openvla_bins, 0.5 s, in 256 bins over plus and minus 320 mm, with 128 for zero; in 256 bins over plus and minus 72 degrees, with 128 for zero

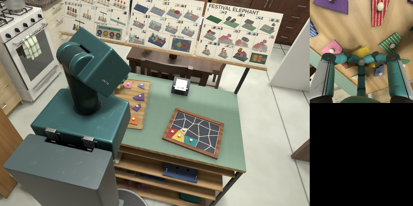R -252 -120 1323, -7 69 72, -93 21 -30, 11, tips 0 -14 135, 12 7 135, -12 7 135. Base. Camera 965, 8 -70 -71

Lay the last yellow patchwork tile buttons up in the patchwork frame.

141 135 124 126 146 147 0 128 128 128 128 128 128 128 128 128 128 128 128
